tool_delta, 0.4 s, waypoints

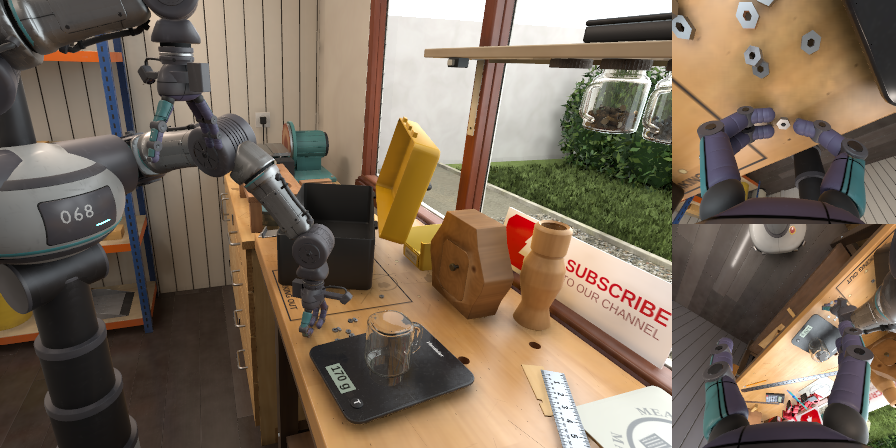R -183 104 510, 0 100 0, 46 0 89, 83, tips 0 -50 96, 8 49 97, -8 49 97. L -29 461 628, 0 100 0, -35 0 -94, 13, tips 0 13 84, 8 -12 85, -8 -12 85. Camera 462, 1 37 93, 100 -3 0

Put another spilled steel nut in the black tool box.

R500500500 L499499504500500500497t500497500i500503499m500503500
